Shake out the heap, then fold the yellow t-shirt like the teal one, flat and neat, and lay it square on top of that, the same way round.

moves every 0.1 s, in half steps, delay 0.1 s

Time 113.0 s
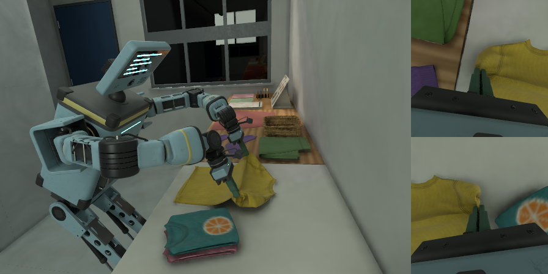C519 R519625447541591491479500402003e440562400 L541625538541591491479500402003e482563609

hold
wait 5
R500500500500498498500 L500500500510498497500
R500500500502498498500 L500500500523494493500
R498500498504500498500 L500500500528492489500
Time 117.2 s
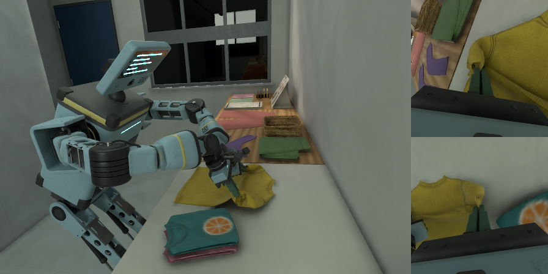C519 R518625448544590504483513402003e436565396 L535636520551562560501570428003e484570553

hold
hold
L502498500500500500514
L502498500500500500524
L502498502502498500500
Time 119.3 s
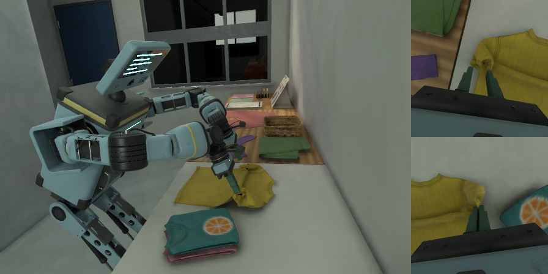C519 R519624453538591483477491403003e446561408 L532624531544589509483518403030e485561597

R505510541483504504500 L493498537473506505500
R506514535487504505500 L494500532473506505500
R506518533490502503500 L495498526473506507500
R504522531492502503500 L496498518473506507500
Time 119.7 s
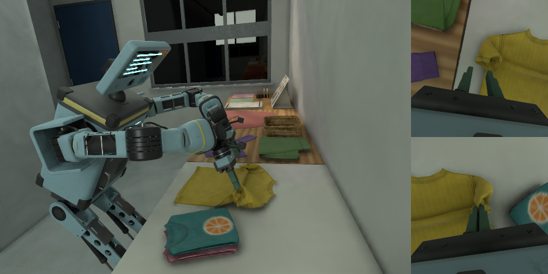C519 R521627461533590471475478406003e453561420 L531624539541591488478497402030e479564615

R502526531492502503500 L497500508475506505500
R503528529492502503500 L498502504486504502500
R505528527494502503500 L500500500
R502520516496500502500
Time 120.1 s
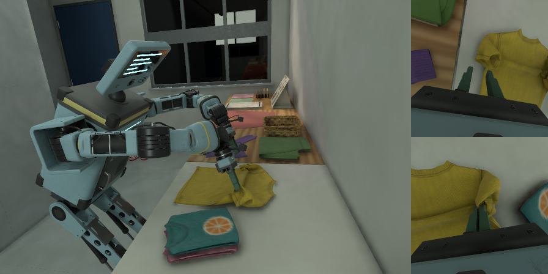C519 R522632468531588464474472408003e457564430 L530624541537589472475480405030e474567624

hold
hold
hold
hold
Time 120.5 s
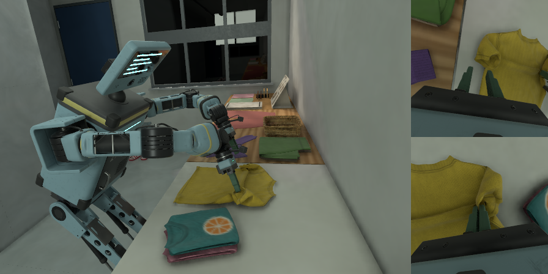C519 R522635470530588463474470408003e458565433 L530623541537589472475480405030e474567624

hold
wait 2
R502498500500500500514
R502496500500500500522
R502494500
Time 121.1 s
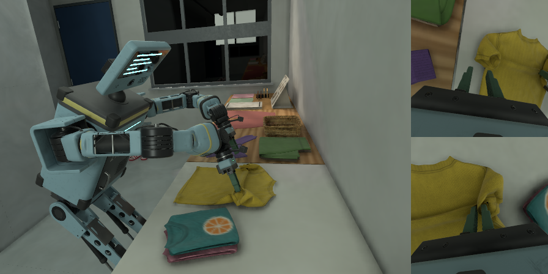C519 R522634470530588463474470408018e458565433 L530624541537589472475480405030e474567624

R500492500502502502500
R498486500504500500500
R498476498508498499503
R495466495508498497500e491472477
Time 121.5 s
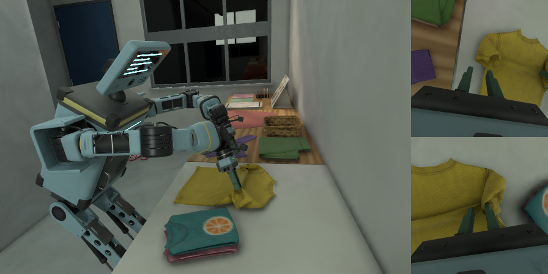C519 R522632470530589465475472408028e458564433 L530624541537589472475480405030e474567624

R493464493508498499500e489474474
R491468491508498499500e488482470
R489476489510498499500
R490486487512498497500
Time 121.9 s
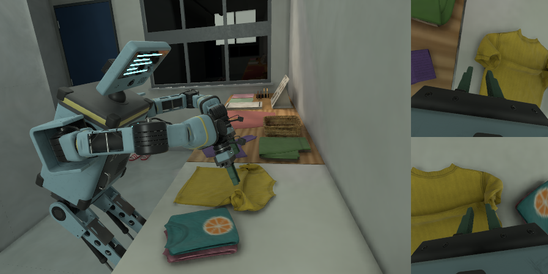C519 R520625468532590471476478405028e456560427 L530624541537589472475480405030e474567624

R490496485512498497504
R486502482512498497500
R485502478512498497500
R481500475512498497497
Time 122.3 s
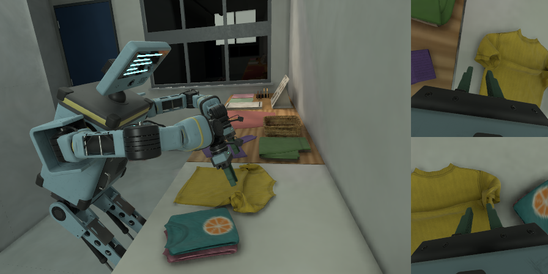C519 R517623465534592480477488404032e452559418 L530623541537589472475480405030e474567624

R479500471512498497500
R478502469514498498500
R478502469512498497500
R486500480506498499500
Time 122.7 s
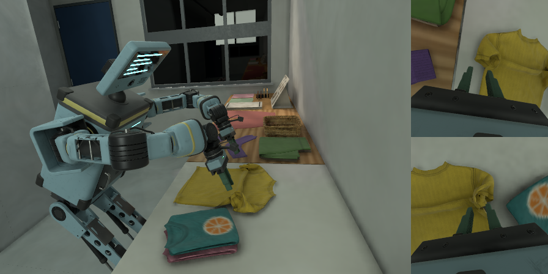C519 R513624458536593490478498402029e445560407 L530624541537589472475480405030e474567624

hold
hold
hold
hold
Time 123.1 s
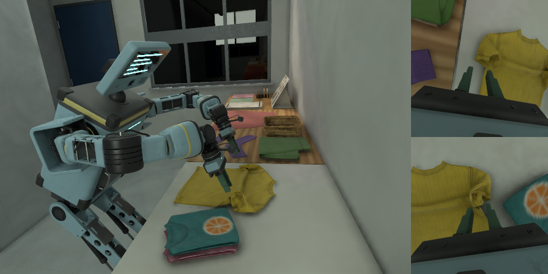C519 R512623457536593492479500402029e442561403 L530624541537589472475480405030e474567624

R506508485503500504500 L512510497505500507500
R510516471507498509500 L525520495509498511503
R512522465509498511500 L527526491510498513500
R512522471507500509500 L525524493512500514495
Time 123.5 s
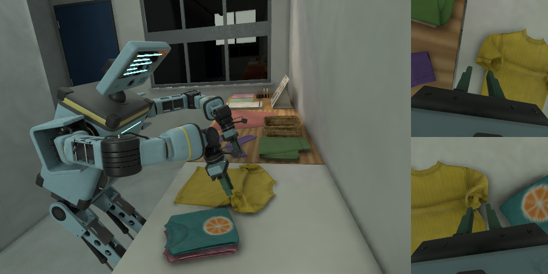C519 R513626453532595495479502402029e442562402 L533626540532592476476483404033e476567620

R509522477507500509500 L521522494513500512500
R506522481507498511503 L517522496513500512500e519494456
R506522487507498511500 L512524497513500512500e515498463
R507522495507500509500 L508522497511498511500e512504467
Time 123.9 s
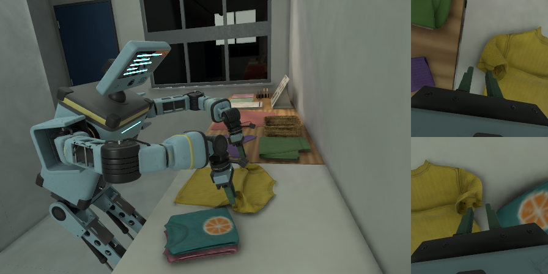C519 R515631448525597501480506402032e441566401 L538632539523596485478490403029e481567611

R504526500503500504496 L502524496
R506526503 L503524494
R503530504 L500528496500500500503
R503530506 L501524494
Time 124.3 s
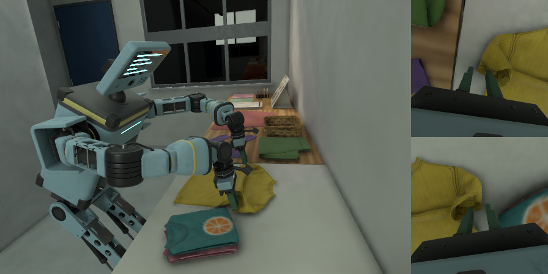C519 R516636448522598503480507402028e442569402 L538637538519598488479492403029e483569605

R503524504 L502518496500500500496
R502516504 L502512498
R500508502
L500502500
